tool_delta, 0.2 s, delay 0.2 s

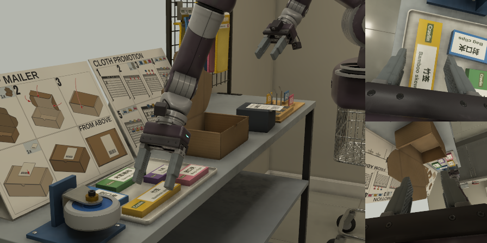R 271 157 1607, -53 64 -55, 72 -1 -70, 50. L -61 364 990, -26 83 -50, -89 -1 45, 66. Base. Camera 415, 0 23 97, 100 0 0

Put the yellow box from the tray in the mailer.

R500500500 L493499522499500500500 B500500500
